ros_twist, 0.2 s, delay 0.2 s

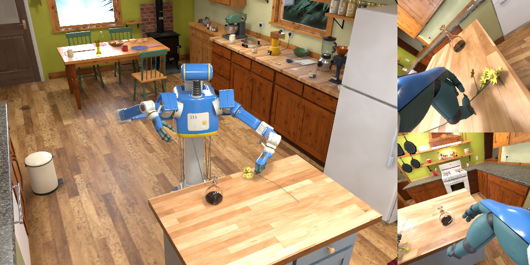R 568 -225 299, 13 76 -64, 95 -28 -14, 75, tips 15 2 125, 21 92 125, 4 92 125. L 665 296 42, 0 0 -100, -66 75 0, 7, tips 17 -31 106, 18 -63 108, 7 -44 74. Base. Camera 2363 -346 1276, -87 14 -47, 15 99 0

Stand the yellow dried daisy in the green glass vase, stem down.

right_twist: {linear: {x: 0.000, y: 0.000, z: 0.000}, angular: {x: 0.00, y: 0.00, z: 0.00}}
right_gripper: {position: 0.075}
right_thumb: {thumb_x: 0.000, thumb_y: 0.000, thumb_z: 0.000}
right_index: {index_x: 0.000, index_y: 0.000, index_z: 0.000}
right_middle: {middle_x: 0.000, middle_y: 0.000, middle_z: 0.000}
left_twist: {linear: {x: 0.001, y: 0.000, z: -0.046}, angular: {x: 0.00, y: 0.00, z: 0.00}}
left_gripper: {position: 0.007}
left_thumb: {thumb_x: 0.000, thumb_y: 0.000, thumb_z: 0.000}
left_index: {index_x: 0.000, index_y: 0.000, index_z: 0.000}
left_middle: {middle_x: 0.000, middle_y: 0.000, middle_z: 0.000}
cmd_vel: {linear: {x: 0.000, y: 0.000}, angular: {z: 0.00}}
